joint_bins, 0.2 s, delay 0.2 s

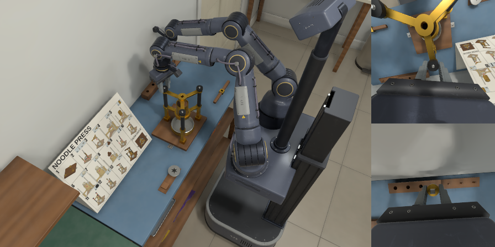R joints -15 54 -21 59 -4 50 3, 696 -186 941, 34 0 -94, 1 -100 0, 29. L joints -59 56 -75 73 34 84 156, 517 78 1051, 0 0 -100, 29 96 0, 29. Torso joints 498. Base. Camera -28 857 2077, 29 -51 -81, -87 -48 -1

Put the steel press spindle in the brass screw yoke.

128 128 128 128 128 128 128 0 133 119 144 129 115 123 48 0 129 128 128 128
